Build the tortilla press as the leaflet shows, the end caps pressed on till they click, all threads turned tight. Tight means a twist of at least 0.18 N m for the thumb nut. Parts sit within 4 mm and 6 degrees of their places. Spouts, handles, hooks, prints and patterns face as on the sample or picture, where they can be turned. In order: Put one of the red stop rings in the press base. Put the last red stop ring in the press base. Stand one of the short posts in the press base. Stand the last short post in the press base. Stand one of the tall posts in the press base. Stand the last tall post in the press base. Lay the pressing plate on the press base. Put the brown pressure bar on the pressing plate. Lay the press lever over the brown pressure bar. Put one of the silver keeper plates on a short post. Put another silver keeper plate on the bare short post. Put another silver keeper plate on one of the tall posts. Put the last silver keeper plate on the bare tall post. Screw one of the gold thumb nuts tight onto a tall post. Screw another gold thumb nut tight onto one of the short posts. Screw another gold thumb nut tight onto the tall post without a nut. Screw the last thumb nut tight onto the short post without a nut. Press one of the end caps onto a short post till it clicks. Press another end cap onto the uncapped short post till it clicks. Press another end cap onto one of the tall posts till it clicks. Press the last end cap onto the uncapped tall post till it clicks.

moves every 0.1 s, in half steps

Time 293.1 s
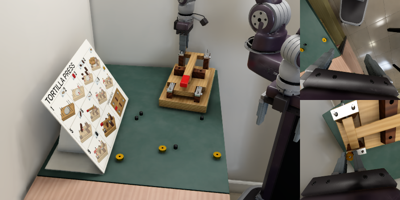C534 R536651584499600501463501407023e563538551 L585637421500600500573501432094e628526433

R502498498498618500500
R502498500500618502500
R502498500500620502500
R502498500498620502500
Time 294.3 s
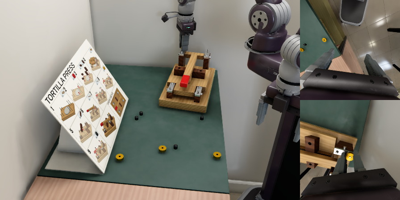C534 R536651584499600501490499599023e563538551 L585637421500600500573501432094e628526433

R502498498500570500500
R502498498500538500500
R502498498500514500500
hold
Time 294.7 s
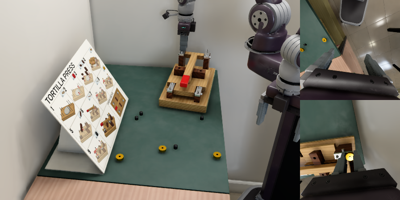C534 R536651584499600501522499598023e563538551 L585637421500600500573501432094e628526433

hold
R502498498500500500510
R502498498500500500509
hold
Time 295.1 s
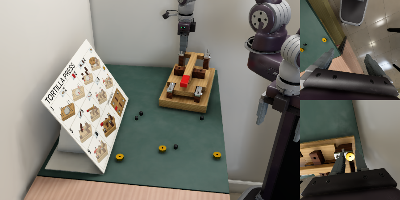C534 R536651584499600501522499597032e563538551 L585637421500600500573501432094e628526433

R502498500
R502498500500488500500
R502498500500466500500
R502498500500438500500
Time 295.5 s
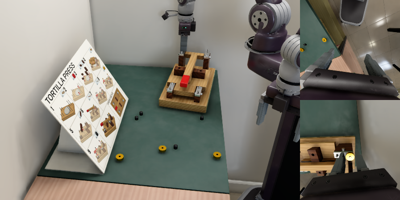C534 R536651584500600501506499600032e563538551 L585637421500600500573501432094e628526433

R502498500500412500500
R502498498500394500500
R502498498500388500500
R502498498500400500500
